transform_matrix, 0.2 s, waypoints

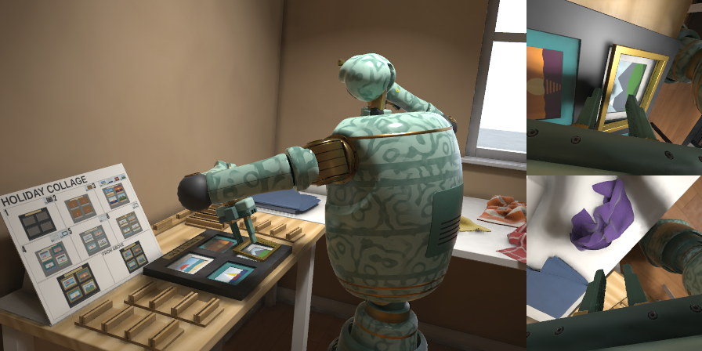R 322 -370 306, -1 1 -100, -96 29 1, 26. L 380 194 49, -39 -14 -91, -86 -30 41, 35. Base. Camera -608 1219 605, 65 -72 -24, -73 -68 6
right matrix: -0.291 -0.957 -0.009 0.322 -0.957 0.291 0.006 -0.370 -0.003 0.011 -1.000 0.306; gripper: 0.026
left matrix: 0.329 -0.861 -0.387 0.380 -0.944 -0.299 -0.138 0.194 0.003 0.411 -0.912 0.049; gripper: 0.035
base: 0.000 0.000 0.000

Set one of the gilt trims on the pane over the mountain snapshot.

right matrix: -0.291 -0.957 -0.009 0.321 -0.957 0.291 0.006 -0.370 -0.003 0.010 -1.000 0.306
left matrix: 0.331 -0.884 -0.331 0.384 -0.944 -0.310 -0.117 0.196 0.000 0.351 -0.936 0.054
